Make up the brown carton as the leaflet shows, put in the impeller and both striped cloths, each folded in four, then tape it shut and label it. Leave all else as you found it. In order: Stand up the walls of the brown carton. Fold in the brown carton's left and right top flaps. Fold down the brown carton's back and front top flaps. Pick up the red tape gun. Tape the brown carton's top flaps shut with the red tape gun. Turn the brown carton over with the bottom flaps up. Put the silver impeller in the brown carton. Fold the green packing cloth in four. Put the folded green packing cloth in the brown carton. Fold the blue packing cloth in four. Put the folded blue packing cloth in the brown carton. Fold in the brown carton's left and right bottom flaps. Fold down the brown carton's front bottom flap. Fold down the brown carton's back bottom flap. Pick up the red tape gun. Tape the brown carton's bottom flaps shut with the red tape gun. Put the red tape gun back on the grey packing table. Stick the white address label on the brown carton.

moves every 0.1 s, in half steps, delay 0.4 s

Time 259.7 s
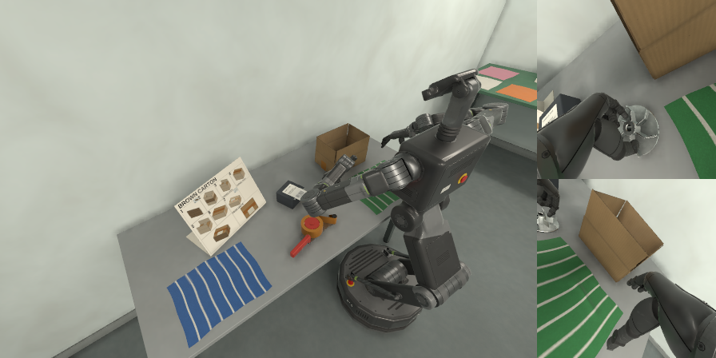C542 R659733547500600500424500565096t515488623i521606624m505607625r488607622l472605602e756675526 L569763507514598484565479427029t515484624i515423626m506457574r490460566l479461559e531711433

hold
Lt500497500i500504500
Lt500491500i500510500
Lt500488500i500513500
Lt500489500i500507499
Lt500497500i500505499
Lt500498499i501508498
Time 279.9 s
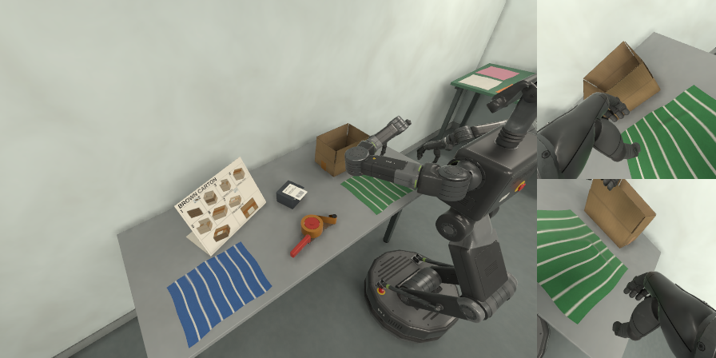C542 R699740526500600500432501573056t515511624i521583626m504583625r488584622l473585609e794685514 L626719526505600493550492414057t515489624i521417625m504417625r488417622l472415609e576676456

R484526491500510500500t500502500i500498500m500499500 L488548420502500504500t500498500i500502500m500501500e474520444
R483528490500510500500t500496500i500501500 L488550420t500503500i500499500
R484526488500508500500t499493501 L488550420503500502500t499507501
R486528480502508501500 L488556420i500498500
R488528472502510501500 L489562422503500502500
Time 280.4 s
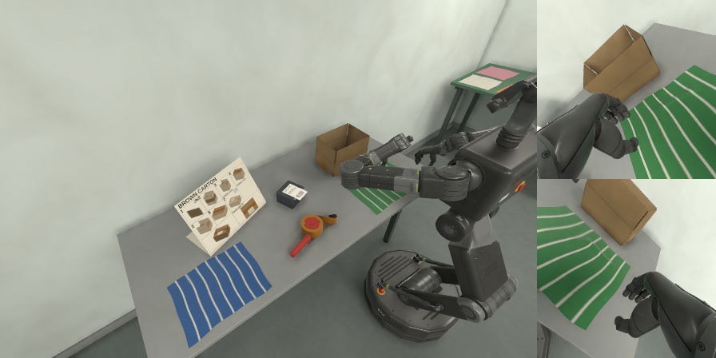C542 R695746523500600500437500578037t516523624i521574625m504576625r488578622l472579609e790692515 L623731507503600496550495413037t516477624i521426625m504423625r488423622l472421609e570683443

R489532466502510501500 L490566425503500502500
R492532466502510501500 L490566425505500503500e492526433
R492532466503510499500 L490566425
R493532468502510501500 L490564428503500502500
R492528477 L497554445
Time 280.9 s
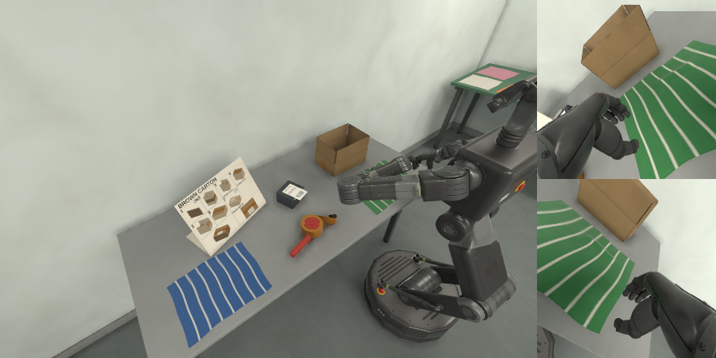C542 R691754519499600500444499583044t515517625i521577625m504577625r488578622l472579609e784701515 L621744488501600499550498413045t515483624i521423625m504423625r488423622l472421609e565689428

R496526486 L499544465
R499522493e495508497 L502536480
R501522494e497504498 L503534483
L504522489
hold
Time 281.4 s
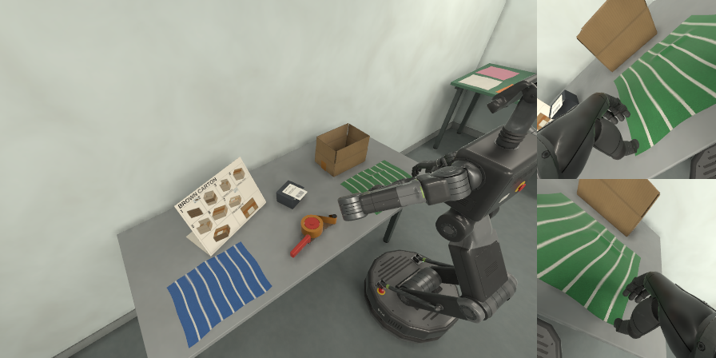C542 R690761512499600502450498586045t515517625i521577625m504577625r488578622l472579609e780711511 L619759472499600502550502413045t515483624i521423625m504423625r488423622l472421609e564696412

R500500500
hold
hold
hold
hold
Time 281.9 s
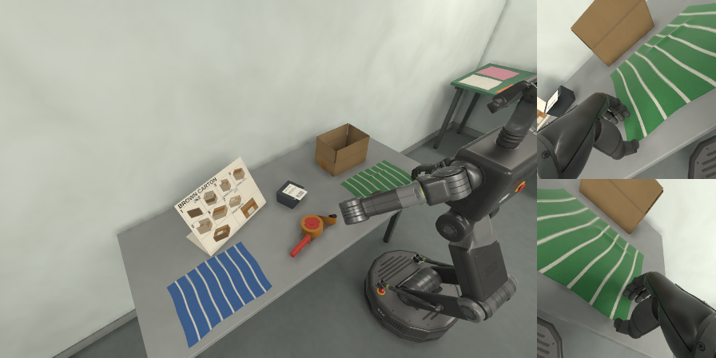C542 R690765511498600502449498586045t515517625i521577625m504577625r488578622l472579609e780712510 L620765469499600501550502413045t515483624i521423625m504423625r488423622l472421609e565698409

R501500503 L500500504
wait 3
R499502502 L500502500
R499506502 L500506500
R499508502 L500508500
R500508500 L500508500
R500510500 L500508500
